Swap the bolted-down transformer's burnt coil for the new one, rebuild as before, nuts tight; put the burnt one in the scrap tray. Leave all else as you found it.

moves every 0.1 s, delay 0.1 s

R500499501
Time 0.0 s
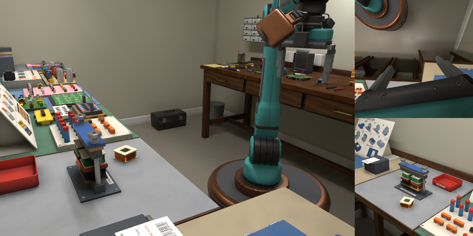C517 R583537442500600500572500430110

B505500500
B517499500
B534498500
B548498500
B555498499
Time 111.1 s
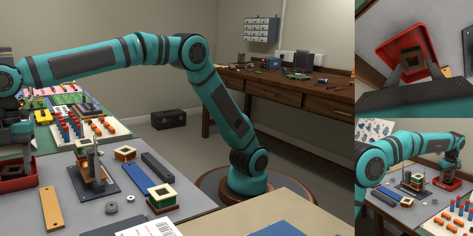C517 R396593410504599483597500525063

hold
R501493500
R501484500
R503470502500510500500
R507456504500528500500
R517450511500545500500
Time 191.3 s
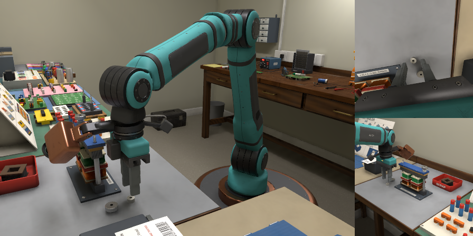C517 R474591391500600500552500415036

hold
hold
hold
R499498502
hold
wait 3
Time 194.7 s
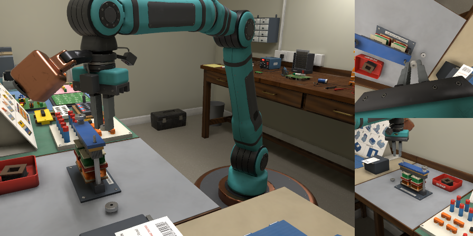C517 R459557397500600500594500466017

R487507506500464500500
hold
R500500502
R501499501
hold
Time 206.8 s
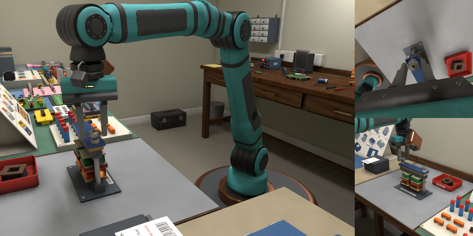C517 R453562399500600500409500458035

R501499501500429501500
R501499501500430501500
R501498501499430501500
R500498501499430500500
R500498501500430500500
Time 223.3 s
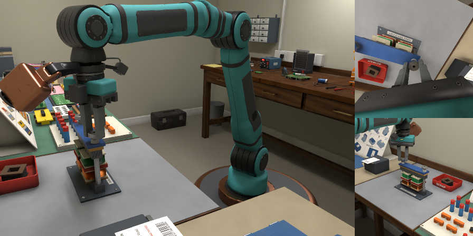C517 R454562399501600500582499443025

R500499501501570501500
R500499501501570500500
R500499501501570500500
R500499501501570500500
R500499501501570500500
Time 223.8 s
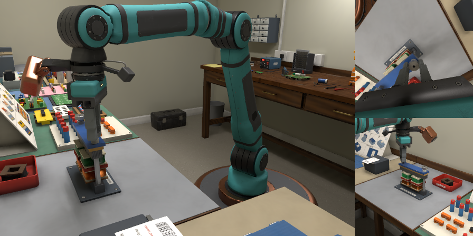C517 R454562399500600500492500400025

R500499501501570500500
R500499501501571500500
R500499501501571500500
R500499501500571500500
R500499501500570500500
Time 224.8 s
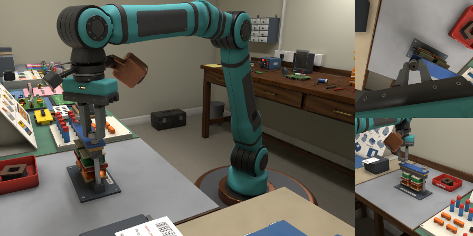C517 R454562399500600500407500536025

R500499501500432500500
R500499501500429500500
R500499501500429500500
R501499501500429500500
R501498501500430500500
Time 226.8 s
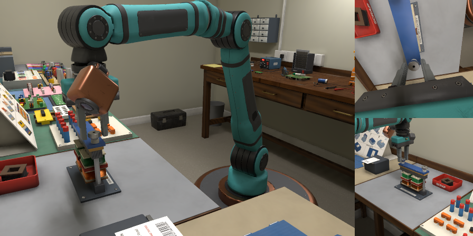C517 R454562399500600500581500559035

R500499501500475500500
hold
R501499501
hold
hold
hold
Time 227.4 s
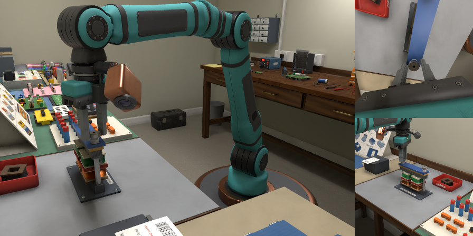C517 R454563399500600500558500581035

R501498501500523500477
R501499501500546500500
R500499501500565500500
R500499501499570500500
R500499501500571500500
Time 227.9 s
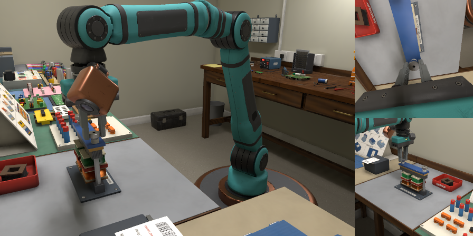C517 R454563399500600500591500542025

R500499501500571500500
R500499501500570500500
R500499501500570500500
R500499501500570500500
R500499501500570500500
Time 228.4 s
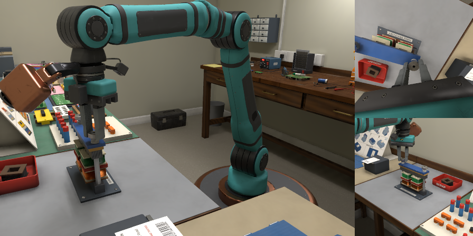C517 R454563399500600500582500442025

R500499501500570500500
R500499501500570500500
R500499501500571500500
R500499501500571500500
R500499501500570500500
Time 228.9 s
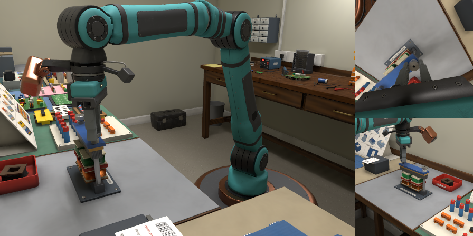C517 R454563399500600500491500400025

R500499501500570500500
R500499501500570500500
R500499501500570500500
R500499501500571500500
R500499501500493500500
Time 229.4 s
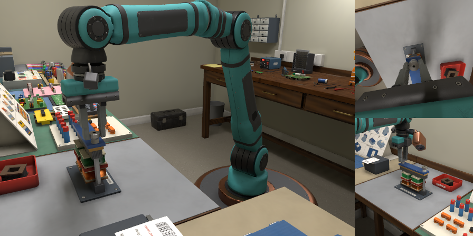C517 R454563399500600500415500447025

hold
hold
hold
hold
R500499501500508501500
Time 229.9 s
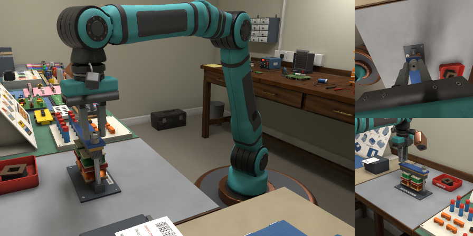C517 R454563399500600500418500443025

R500499501500518501500
R501499501500527500500
R501499501500529500500
R501499500500521500500
R501499501500512500500
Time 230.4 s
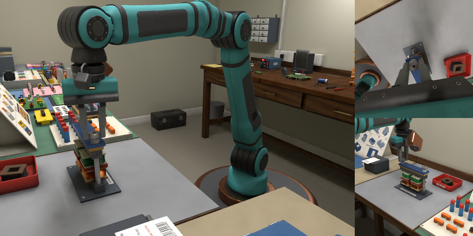C517 R454563399500600500407500464025

hold
hold
hold
R500499501499503500513
hold
hold
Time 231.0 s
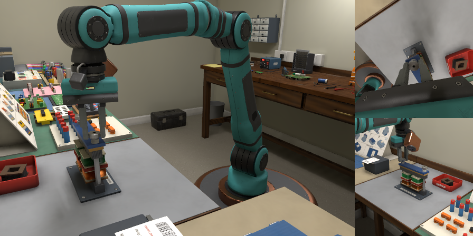C517 R454563399500600500404500472025

R500499501500502500500
hold
hold
hold
R501498501
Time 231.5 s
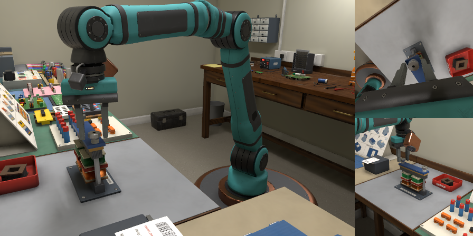C517 R453563399500600500404500473038

R501493501500500500504
R501483501
R503469503500500500508
R506457507
R512452514500500500507
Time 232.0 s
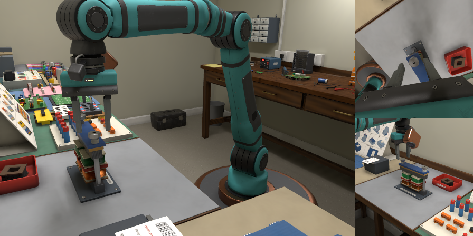C517 R454559399500600500404500473050

R518454521
R521463524500500500503
R519473522
R513484515
R506492508
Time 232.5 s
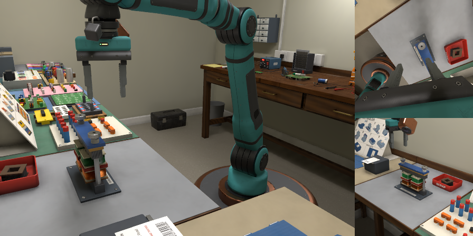C517 R461541407499600500404499473060

hold
hold
hold
hold
hold
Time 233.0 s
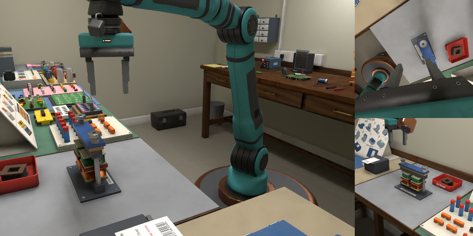C517 R462540408500600500404500473060

hold
hold
hold
hold
hold
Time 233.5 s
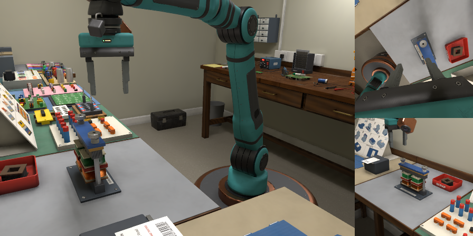C517 R462540408500600500404500473060

done
